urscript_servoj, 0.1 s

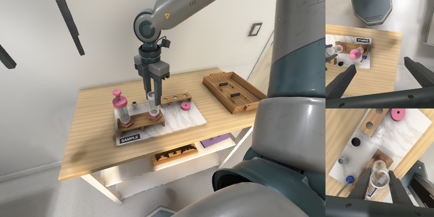R joints -36 147 39 122 -56 60 135, 488 -217 1049, 0 0 -100, -97 -24 0, 44. L joints 128 17 -89 87 -54 103 -106, 519 33 1271, 0 0 -100, 0 100 0, 128. Torso joints 663. Base. Camera 125 -43 1391, 61 -37 -70, -52 -86 0
servoj([-0.6235, 2.5574, 0.6824, 2.1293, -0.9763, 1.0438, 2.3555]) # right
rq_move(168) # right
servoj([2.2319, 0.3051, -1.5548, 1.5158, -0.9423, 1.8019, -1.8490]) # left
rq_move(0) # left
set_torso([0.663])
set_base([0.000, 0.000, 0.0000])

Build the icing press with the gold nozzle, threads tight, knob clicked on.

servoj([-0.6241, 2.5591, 0.6804, 2.1348, -0.9843, 1.0338, 2.3626]) # right
rq_move(176) # right
servoj([2.2317, 0.3049, -1.5549, 1.5145, -0.9424, 1.8024, -1.8499]) # left
